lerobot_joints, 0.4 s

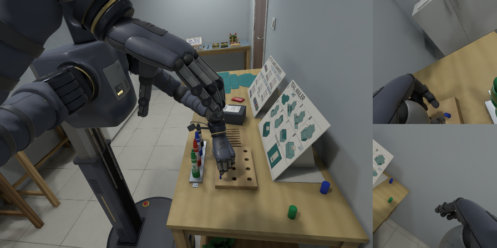R joints 102 84 -58 119 -89 98 -146, 410 -380 519, 0 0 -100, 100 0 0, 96, tips 15 -12 123, 21 106 124, 4 106 125, -13 107 122, -28 104 102. L joints 39 15 -63 89 53 -60 -21, 462 -68 71, 0 0 -100, -23 97 0, 7, tips 15 -31 124, 16 -62 125, 7 -44 74, -10 -40 66, -21 -39 60. Torso joints 780. Base. Camera 475 -653 657, -17 84 -52, 98 12 -13
{"right_j1.pos": 102.1, "right_j2.pos": 83.9, "right_j3.pos": -58.0, "right_j4.pos": 118.9, "right_j5.pos": -88.8, "right_j6.pos": 97.5, "right_j7.pos": -145.8, "right_grip.pos": 100, "right_thumb_x.pos": 15.0, "right_thumb_y.pos": -12.0, "right_thumb_z.pos": 123.1, "right_index_x.pos": 21.1, "right_index_y.pos": 105.6, "right_index_z.pos": 124.2, "right_middle_x.pos": 4.0, "right_middle_y.pos": 106.3, "right_middle_z.pos": 125.3, "right_ring_x.pos": -12.5, "right_ring_y.pos": 106.7, "right_ring_z.pos": 121.6, "right_little_x.pos": -28.1, "right_little_y.pos": 104.4, "right_little_z.pos": 102.2, "left_j1.pos": 39.1, "left_j2.pos": 15.4, "left_j3.pos": -63.1, "left_j4.pos": 88.5, "left_j5.pos": 53.5, "left_j6.pos": -59.6, "left_j7.pos": -20.7, "left_grip.pos": 7, "left_thumb_x.pos": 14.8, "left_thumb_y.pos": -31.0, "left_thumb_z.pos": 124.4, "left_index_x.pos": 15.7, "left_index_y.pos": -62.2, "left_index_z.pos": 125.0, "left_middle_x.pos": 6.6, "left_middle_y.pos": -43.6, "left_middle_z.pos": 73.7, "left_ring_x.pos": -9.8, "left_ring_y.pos": -40.1, "left_ring_z.pos": 66.1, "left_little_x.pos": -21.3, "left_little_y.pos": -39.3, "left_little_z.pos": 59.9, "t1.pos": 780.1, "forward.pos": 0.0, "left.pos": 0.0, "turn_left.pos": 0.0}

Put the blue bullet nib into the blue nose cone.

{"right_j1.pos": 102.1, "right_j2.pos": 84.0, "right_j3.pos": -58.1, "right_j4.pos": 118.8, "right_j5.pos": -88.8, "right_j6.pos": 97.5, "right_j7.pos": -145.8, "right_grip.pos": 100, "right_thumb_x.pos": 14.9, "right_thumb_y.pos": -12.0, "right_thumb_z.pos": 123.1, "right_index_x.pos": 21.1, "right_index_y.pos": 105.6, "right_index_z.pos": 124.3, "right_middle_x.pos": 3.9, "right_middle_y.pos": 106.3, "right_middle_z.pos": 125.3, "right_ring_x.pos": -12.6, "right_ring_y.pos": 106.7, "right_ring_z.pos": 121.6, "right_little_x.pos": -28.2, "right_little_y.pos": 104.3, "right_little_z.pos": 102.2, "left_j1.pos": 38.7, "left_j2.pos": 15.4, "left_j3.pos": -63.2, "left_j4.pos": 88.0, "left_j5.pos": 53.2, "left_j6.pos": -58.9, "left_j7.pos": -21.0, "left_grip.pos": 7, "left_thumb_x.pos": 14.9, "left_thumb_y.pos": -30.8, "left_thumb_z.pos": 124.4, "left_index_x.pos": 15.6, "left_index_y.pos": -62.3, "left_index_z.pos": 125.0, "left_middle_x.pos": 6.6, "left_middle_y.pos": -43.6, "left_middle_z.pos": 73.4, "left_ring_x.pos": -9.8, "left_ring_y.pos": -40.0, "left_ring_z.pos": 66.1, "left_little_x.pos": -21.1, "left_little_y.pos": -39.5, "left_little_z.pos": 59.9, "t1.pos": 780.0, "forward.pos": -0.1, "left.pos": 0.0, "turn_left.pos": 0.0}
